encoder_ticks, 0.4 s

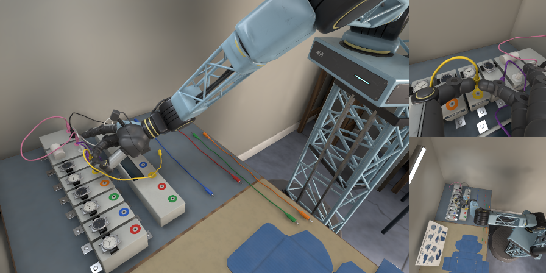R joints -38 77 -39 100 -2 -49 137, 922 112 108, 88 10 -47, 9 -100 -4, 4, tips 0 -16 159, 30 95 176, 0 10 161, -30 95 176. Torso joints 696. Base. Camera 756 661 612, -22 -76 -61, -97 21 9
1611,2922,1605,3187,2023,1495,3604,4,0,-16,159,30,95,176,0,10,161,-30,95,176,696,0,0,2048

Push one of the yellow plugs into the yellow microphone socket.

1617,2931,1609,3177,2031,1489,3601,0,0,0,149,30,88,179,0,-14,145,-30,87,179,696,0,0,2048
